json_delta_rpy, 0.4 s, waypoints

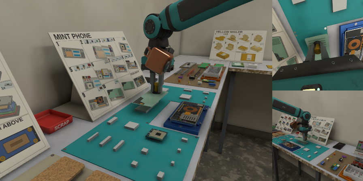R 652 -223 58, -1 0 -100, -100 1 1, 18. Camera 406 419 275, 44 -84 -31, -89 -46 0

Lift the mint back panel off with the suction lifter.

{"arm": {"position": {"x": 26.7, "y": -2.1, "z": -23.9}, "rotation": {"roll": 0.0, "pitch": -0.4, "yaw": 0.0}, "grip": 0.08}}
